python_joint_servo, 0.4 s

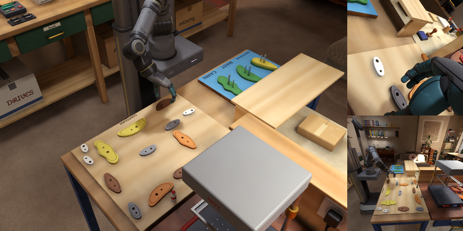R joints 29 28 -29 87 54 68 -97, 433 -293 101, 0 0 -100, 93 36 0, 53, tips 13 7 105, 18 72 106, 4 72 105. Torso joints 481. Base. Camera 1191 -889 916, -56 47 -69, 66 75 -2
arm.servo_j([0.501, 0.485, -0.511, 1.519, 0.945, 1.192, -1.684])
arm.gripper.move(0.053)
arm.move_thumb(0.013, 0.007, 0.105)
arm.move_index(0.018, 0.072, 0.106)
arm.move_middle(0.004, 0.072, 0.105)
torso.move(0.481)
base.move(0.000, 0.000, 0.000)

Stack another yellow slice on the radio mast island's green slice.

arm.servo_j([0.709, 0.760, -0.529, 1.215, 1.059, 1.158, -1.551])
arm.move_index(0.018, 0.072, 0.105)
